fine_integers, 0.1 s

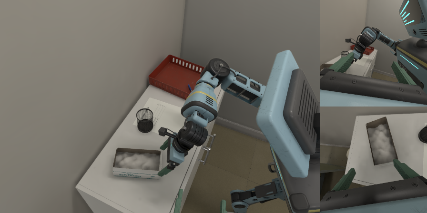R 571 -54 160, 50 5 -86, -5 -100 -9, 110. L 461 153 329, -20 -98 -6, -98 20 -5, 110. Camera 581 369 978, 1 -65 -76, -100 -3 1
57087,-5416,16040,-29659,1094,-7937,11000,46100,15266,32922,10740,-13782,10704,11000

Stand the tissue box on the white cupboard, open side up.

done
